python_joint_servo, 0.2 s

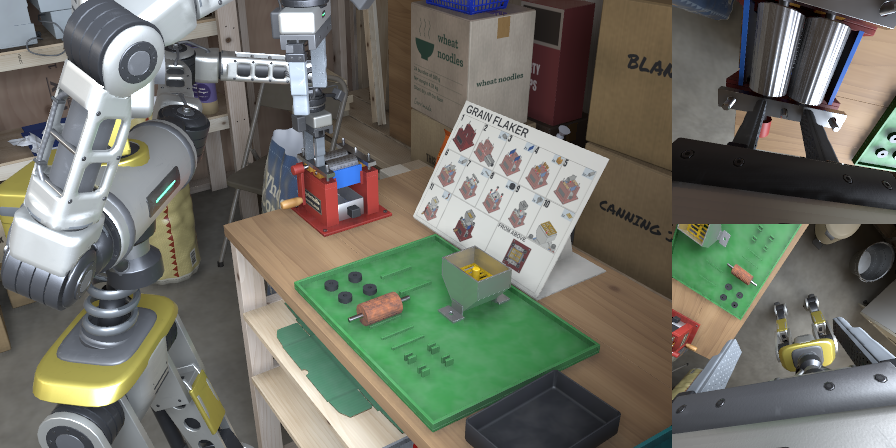R joints 157 -4 -119 61 -19 103 -125, 339 39 506, 0 0 -100, 0 -100 0, 110. L joints 69 118 -79 98 -82 81 21, 202 608 158, 0 0 -100, 64 -77 0, 42. Torso joints 448. Base. Camera 564 -904 817, -18 86 -48, 98 18 -5
right.servo_j([2.735, -0.072, -2.075, 1.058, -0.329, 1.805, -2.183])
right.gripper.move(0.110)
left.servo_j([1.205, 2.052, -1.379, 1.713, -1.424, 1.411, 0.361])
left.gripper.move(0.042)
torso.move(0.448)
base.move(0.000, 0.000, 0.000)

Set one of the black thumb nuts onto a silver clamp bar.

right.servo_j([2.736, -0.071, -2.075, 1.059, -0.329, 1.805, -2.183])
left.servo_j([1.200, 2.063, -1.317, 1.719, -1.412, 1.468, 0.366])
